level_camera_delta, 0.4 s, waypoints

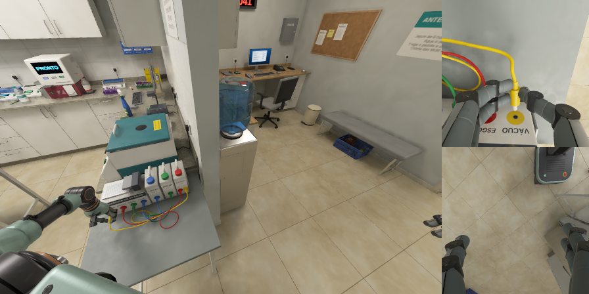R 560 353 119, 0 100 0, -97 0 26, 126, tips 0 -75 146, 12 74 147, -12 74 147. L -563 759 332, 0 100 3, -94 0 -35, 6, tips 0 12 143, 12 -10 145, -12 -12 145. Base. Head 15 40. Camera 1655, 0 64 77, 100 0 0

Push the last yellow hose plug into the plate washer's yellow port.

R500500501500500500500 L494518509500499500494t500467477i500527485m500529484 B500500500
